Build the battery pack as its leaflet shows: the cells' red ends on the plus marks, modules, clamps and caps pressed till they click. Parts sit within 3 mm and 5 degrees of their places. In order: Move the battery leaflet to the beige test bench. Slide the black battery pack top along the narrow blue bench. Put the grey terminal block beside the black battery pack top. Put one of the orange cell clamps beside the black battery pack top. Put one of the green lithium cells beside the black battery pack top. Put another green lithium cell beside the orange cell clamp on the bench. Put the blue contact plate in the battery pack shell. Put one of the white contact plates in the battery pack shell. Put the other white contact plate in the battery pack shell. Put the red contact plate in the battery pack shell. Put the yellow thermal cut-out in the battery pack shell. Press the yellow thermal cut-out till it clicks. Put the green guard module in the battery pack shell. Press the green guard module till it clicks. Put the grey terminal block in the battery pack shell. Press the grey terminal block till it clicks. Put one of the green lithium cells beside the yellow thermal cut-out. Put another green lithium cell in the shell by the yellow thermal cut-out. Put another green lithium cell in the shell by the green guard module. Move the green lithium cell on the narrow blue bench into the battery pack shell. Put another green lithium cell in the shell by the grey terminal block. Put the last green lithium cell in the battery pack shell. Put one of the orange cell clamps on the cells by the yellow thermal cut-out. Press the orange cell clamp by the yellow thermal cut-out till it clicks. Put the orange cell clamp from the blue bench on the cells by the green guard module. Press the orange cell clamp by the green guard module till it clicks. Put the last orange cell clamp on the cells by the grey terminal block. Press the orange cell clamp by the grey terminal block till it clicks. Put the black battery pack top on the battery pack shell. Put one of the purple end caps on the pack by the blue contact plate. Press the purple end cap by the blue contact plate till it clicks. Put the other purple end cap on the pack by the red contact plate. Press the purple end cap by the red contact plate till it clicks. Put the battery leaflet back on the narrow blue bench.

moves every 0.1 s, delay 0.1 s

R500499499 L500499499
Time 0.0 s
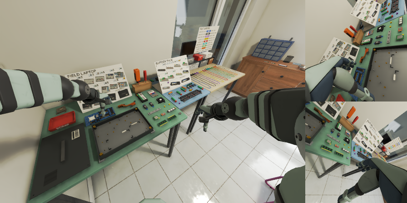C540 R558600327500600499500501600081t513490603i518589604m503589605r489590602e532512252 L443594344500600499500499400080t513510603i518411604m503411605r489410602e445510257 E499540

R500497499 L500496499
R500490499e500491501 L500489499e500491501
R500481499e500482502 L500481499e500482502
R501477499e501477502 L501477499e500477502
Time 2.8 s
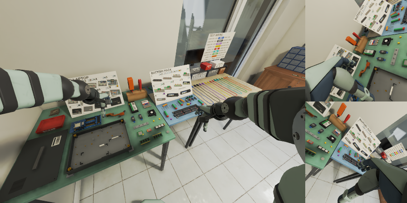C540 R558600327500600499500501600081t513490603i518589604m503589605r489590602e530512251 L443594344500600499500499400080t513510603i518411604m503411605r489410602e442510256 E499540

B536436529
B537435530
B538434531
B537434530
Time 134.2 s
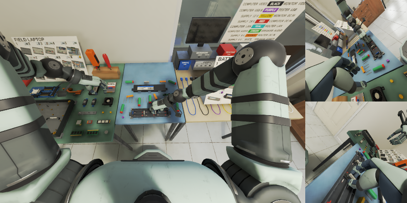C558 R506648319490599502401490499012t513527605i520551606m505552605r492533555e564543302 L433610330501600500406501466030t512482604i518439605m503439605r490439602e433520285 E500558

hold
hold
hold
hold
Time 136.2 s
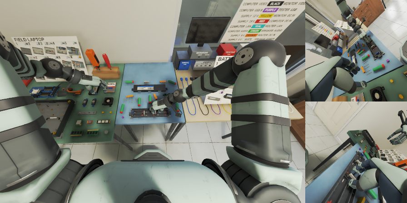C558 R506648319490599502401490499012t513527604i520551606m505552605r492533555e564543302 L433610330501600500406501466030t512482604i518439605m503439605r490439602e433520285 E500558

Lt500517502i501484502m500486502r501516489
Lt500524500i502477500m501477501r502525472
Lt501521497i502481497m502477499r502522461
Li501488497m502484498r501510467
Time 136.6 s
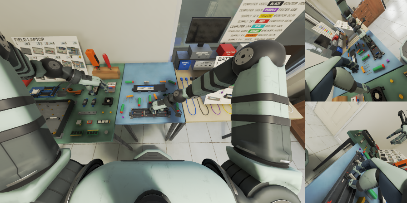C558 R506648319490599502401490499012t513527604i520551606m505552605r492533555e564543302 L433610330501600500406501466061t512498606i519423607m504426607r490456589e433520285 E500558

hold
hold
Rt500498500 Lr500500498
hold
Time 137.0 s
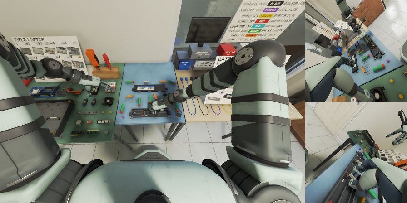C558 R506648319490599502401490499012t513527604i520551606m505552605r492533555e564543302 L433610330501600500406501466080t513510603i520411604m506410605r491466557e433520285 E500558

hold
R501492500 L512503501500501500500t499495501i500505501m500501500
R501481499 L526507504500503500500t499490501i500508501m500505500
R502470499501501500500t500500501 L543512507500504500500t500487501i500510501m500508500
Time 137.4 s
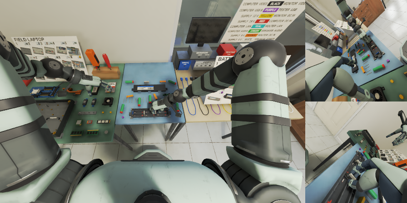C558 R506648319490599502400490499013t513526604i520551606m505552605r492533555e564542302 L434611330501600500406501467080t513509603i520412604m506410605r491466556e434520285 E500558

R507467499500502500500t500501500 L554515509500505500500t500487501i500510500m500510500
R522468503499504500500t500502500 L560518510500506500500t500488500i500510500m500511500
R539472506499506499500 L562518511500506500500t500488500i500511500m500511500
R550476507499508499500 L562518511501506500500t500489500i500511500m500511500
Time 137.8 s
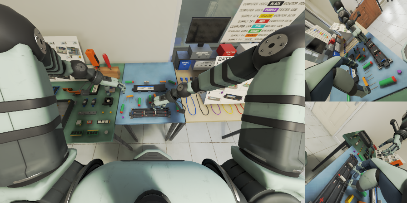C558 R510635320490600503400490502013t513526605i520551606m505552605r492533556e568532295 L455617334501600499404501474058t513494604i520425605m505421605r491466556e446523290 E500558

R554479507498509498500 L562518511501506500500t500489500i500511500m500511500
R555481507498509498500 L561518510500506500500t500490500i500511500m500511500
R555481508499509497500 L560518510500506500500t500491500i500511500m500511500e516517510
R555481509499510497500 L560518511501506500500t500498500i500505500m500511500e510518511
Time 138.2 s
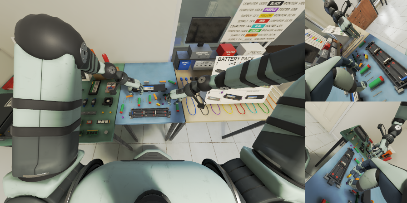C558 R531626323493600502401493515012t513527605i520551606m505552605r492533556e581525283 L480625339500600499402500482031t512481604i520439605m505435605r491466556e459530294 E500558

R554481508498510497500 L559517511501506499500t500498500i500504500m500505500e508522513
R554481508499509498500 L560518511501506499500t500501500i500501500m500500499e509528515
R551482507499508498500 L558518511501506500500t501492498i499505499m500502499r500500499e509531515
R540486506499507498500 L551517509500505500500t500499500i500501500m500502500e509532513
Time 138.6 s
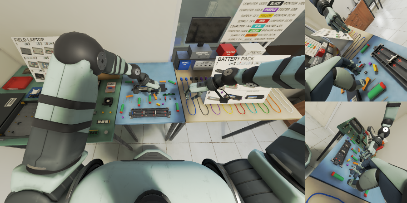C558 R555618327496600501404496529012t513527605i520551606m505552605r492533556e590522272 L506633344500600499400500491020t513477604i520446605m505444605r491466556e463538299 E500558

R528490504499505498500 L540516507500504500500t500499500i500501500m500500501
R513494502 L521515504t501491498i500505499m500504499r500500499
R503497500500501499500 L507514500t500501500i500499500m500501500r500500501e500516506
L499509499r500500501
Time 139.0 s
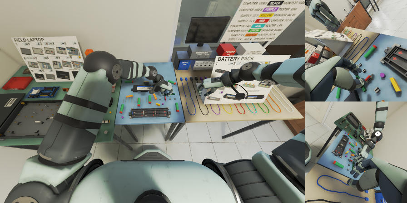C558 R568614329498600500407498536012t513527605i520551606m505552605r492533556e593521268 L523641347500600499400500497013t513473604i520448605m505445605r491466555e467550303 E500558

R498499498
Lt500502501
hold
hold
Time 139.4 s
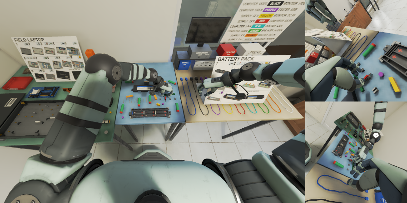C558 R568614329498600500407499536012t513527605i520551606m505552605r492533556e594521268 L523643347500600499400500497016t513475604i520446605m505446605r491466556e467552304 E500558

hold
R498499499 L498499500
R497499499
hold
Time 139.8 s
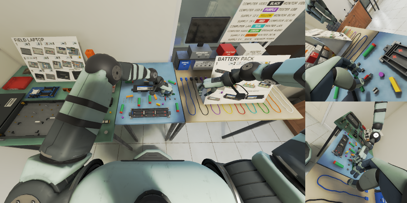C558 R568614329498600500407499536012t513527605i520551606m505552605r492533556e593521268 L523643347500600499400500497016t513475605i520446605m505446605r491466556e466552304 E500558

L499500499
hold
hold
L499505499
L499512498500500499500
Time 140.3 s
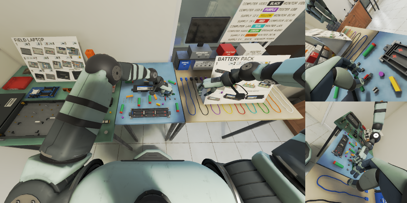C558 R568614329498600500407499536012t513527605i520551606m505552605r492533556e593521268 L523643347500600499400500497016t513475605i520446605m505446605r491466556e466552304 E500558

L499515498
L499513499
L499507499
hold
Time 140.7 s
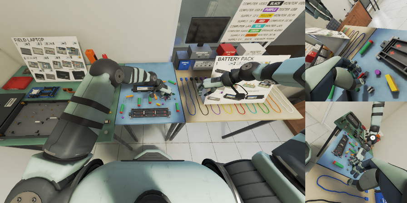C558 R568614329498600500407499536012t513527605i520551606m505552605r492533556e593521268 L523649347501600499400501497016t513475605i520446605m505446605r491466556e467557305 E500558

hold
Lt500498500i500501500m500501500
Lt500495500i500505500m500504500
Lt500495500
Lt500495500i500505500m500505500
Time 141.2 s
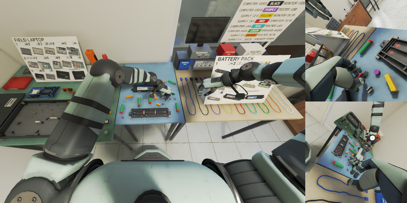C558 R568614329498600500407499536012t513527605i520551606m505552605r492533556e593521268 L523649347501600499400501497011t513472605i520449605m505448605r491466556e467557305 E500558

Lt500495500i500505500m500505500
Lt500495500i500505500m500505500
Lt500495500i500505500m500505500
Lt500498499i500502499m500501499
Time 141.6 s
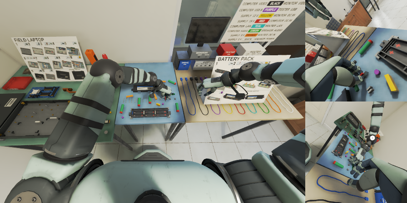C558 R568614329498600500407499536012t513527605i520551606m505552605r492533556e593521268 L523649347501600499400501497001t513468605i520454606m506453605r491466556e467557305 E500558

L499500499t500493497i499503498m499502498r500500499
Lt501488495i498505497m499504497r500500497
Lt501486495i498506498m499505498
Lt501488496m500506498
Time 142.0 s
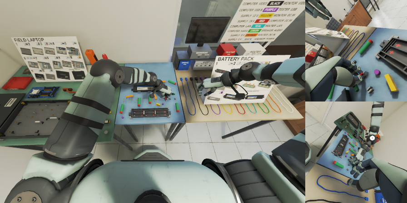C558 R568614329498600500407499536012t513527605i520551606m505552605r492533556e593521268 L523650347501600499400501497000t513466604i520454605m505454605r491466554e467557305 E500558

Lr500500498
Li499507497m500506497r500500498
L499498499r500500498
L499494499r500500498
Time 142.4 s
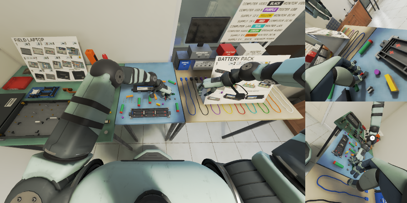C558 R568614329498600500407499536012t513527605i520551606m505552605r492533556e593521268 L523649347501600499400501497000t513466604i520455605m505454605r491466551e467557306 E500558

L499488498
L499479495t502488495r500499498
L500474487
L501480466e499468488
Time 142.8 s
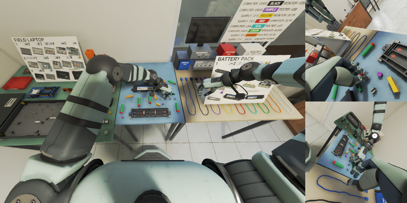C558 R568614329498600500407499536012t513527605i520551606m505552605r492533556e593521268 L523643346501600499400501497000t513467604i520455605m505454605r491466549e466553304 E500558

L502490447r500499498e494466486
L502497441e494472488
L502501447e495482492
L500508467e494498500
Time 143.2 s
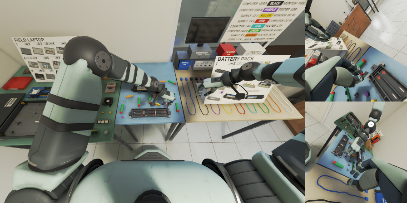C558 R568614329498600500407499536012t513527605i520551606m505552605r492533556e593521268 L524640326501600500400501497000t513467604i520455605m505454605r491464547e465539299 E500558

L499513486e496509506
L499511496
hold
hold
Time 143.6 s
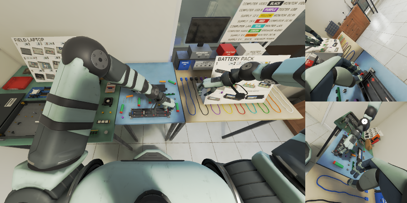C558 R568614329498600500407499536012t513527605i520551606m505552605r492533556e593521268 L524644320501600499400501497000t513467604i520455605m505454605r491464547e464540299 E500558

hold
L499502499501499499500
L499505499502499498500
L499506499
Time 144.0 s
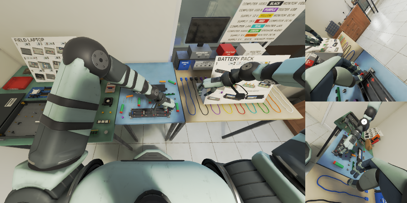C558 R568614329498600500407499536012t513527605i520551606m505552605r492533556e593521268 L524645320501600500400501496000t513467604i520455605m505454605r491464547e464540300 E500558

L499506499
L500507499
L500506499
L499503499
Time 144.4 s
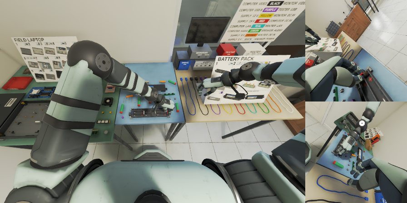C558 R568614329498600500407499536012t513527605i520551606m505552605r492533556e593521268 L525648320502600501400502496000t513467604i520455605m505454605r491464547e464542301 E500558

L499501499500499500500
R499499499
hold
Lt501491497i499504498m500504498r500499500
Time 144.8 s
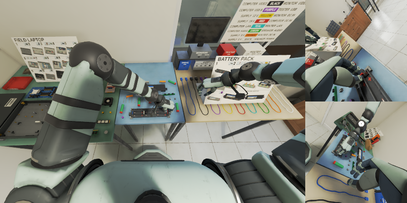C558 R568614329498600500407499536012t513527605i520551606m505552605r492533556e593521268 L525648320502600501400502495000t513467604i520455605m505454605r491464547e464543301 E500558

L498499499t500497499i500501499m500501499r500499500
L498498499t500501500i500499500m500499500r500501500
L498498499r500501500
Lt500501500i500499500m500499500
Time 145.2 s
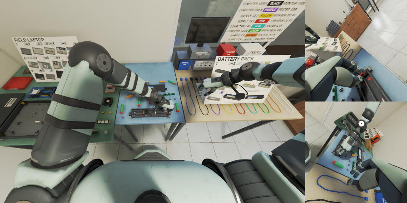C558 R568614329498600500407499536012t513527605i520551606m505552605r492533556e593521268 L524648320502600501400502495002t513468604i520453605m506453605r491464547e464543301 E500558

Lt500501500i500499500m500499500
Lt500502500i500498500m500498500
hold
Lr500501503
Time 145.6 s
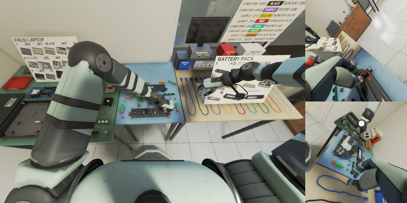C558 R568614329498600500407499536012t513527605i520551606m505552605r492533556e593521268 L524648320502600501400502495005t513470604i520452605m506452605r491465547e464543301 E500558

Li500499500r500501504
Lr500500505
Lr500501505
hold
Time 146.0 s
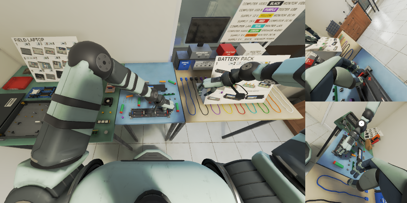C558 R568614329498600500407499536012t513527605i520551606m505552605r492533556e593521268 L524648320502600501400502495007t513470604i520451605m506451605r491466552e464543301 E500558

Lr500500503
hold
Lr500500501
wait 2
L499490499
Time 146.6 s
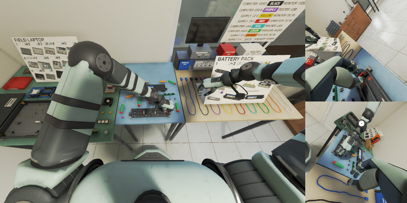C558 R568614329498600500407499536012t513527605i520551606m505552605r492533556e593521268 L524648320502600501400502495007t513470604i520451605m506451605r491466555e464543301 E500558

L498480500500497500500
L494476505500488500500
L489480509500478500500
L486488513500471499500
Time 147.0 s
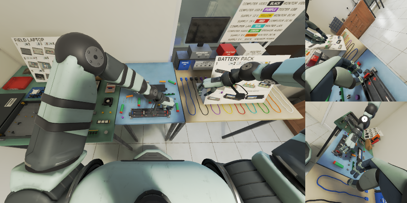C558 R568614329498600500407499536012t513527605i520551606m505552605r492533556e593521268 L523641321502600501401502484007t513470604i520451605m506451605r491466555e462537299 E500558

L486496514499468499500
L486499515499467500500
L486499515499468501500
L486499514500468501500
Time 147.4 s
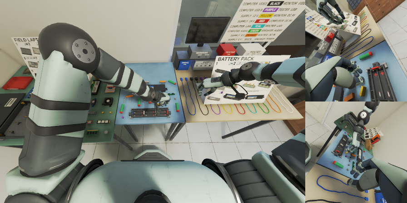C558 R568614329498600500407499536012t513527605i520551606m505552605r492533556e593521268 L517639328502600500419502442007t513470604i520451605m506451605r491466555e461532295 E500558

L485500513500468500500
L486502513500469500500e506505502
L487504512499472500500e504510506
L492508508499482500500e504512507
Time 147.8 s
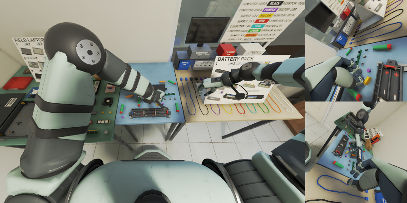C558 R568614329498600500407498536012t513527605i520551606m505552605r492533556e593521268 L512640334501600500452501412007t513470604i520451605m506451605r491466555e465532294 E500558

L496511502e502513508
L499508499e499510507
Le500505503
hold
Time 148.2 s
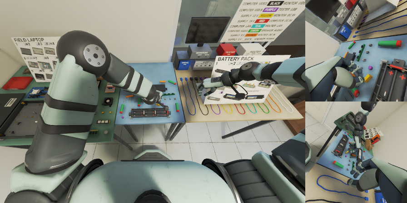C558 R568614329498600500407499536012t513527605i520551606m505552605r492533556e593521268 L510643335501600500462500407007t513470604i520451605m506451605r491466555e465536297 E500558

hold
L499505498t500502500i500498500m500498500
L499510498500500501500t500506500i500495500m500494500
L500512499e501513507
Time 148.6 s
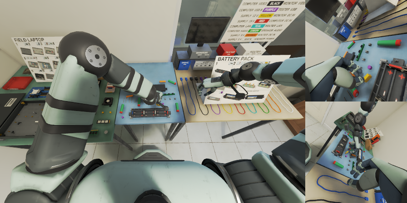C558 R568614329498600500407499536012t513527605i520551606m505552605r492533556e593521268 L510645335500600500462500408009t513471604i520450605m506450605r491466555e466536297 E500558

L500511499e496514509
L499510499e495513509
L498509499e496512508
L499506499
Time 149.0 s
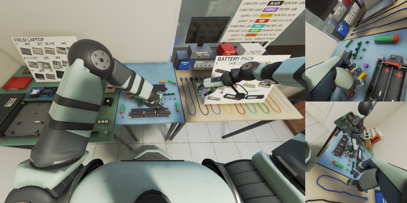C558 R568614329498600500407499536012t513527605i520551606m505552605r492533556e593521268 L510649335500600499462499407018t513476604i520446605m506445605r491466555e465541300 E500558

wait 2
L499499499
Lt500498500i500501500m500501500
Lt500495500i500504500m500505500
hold
